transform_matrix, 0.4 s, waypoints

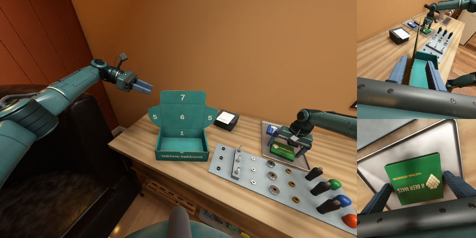R 522 -540 21, 1 0 -100, 60 80 1, 110. L 628 136 302, -1 -91 -41, -100 2 -1, 40. Base. Camera 117 0 513, 81 0 -59, 0 -100 0
right matrix: -0.799 0.601 0.013 0.522 0.601 0.799 0.000 -0.540 -0.010 0.007 -1.000 0.021; gripper: 0.110
left matrix: -0.014 -1.000 -0.014 0.628 -0.407 0.018 -0.913 0.136 0.913 -0.008 -0.407 0.302; gripper: 0.040
base: 0.000 0.000 0.000

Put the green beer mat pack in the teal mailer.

right matrix: -0.794 0.607 0.025 0.522 0.607 0.795 -0.001 -0.540 -0.021 0.014 -1.000 0.021; gripper: 0.092
left matrix: -0.014 -1.000 -0.014 0.629 -0.407 0.019 -0.913 0.135 0.914 -0.007 -0.407 0.302
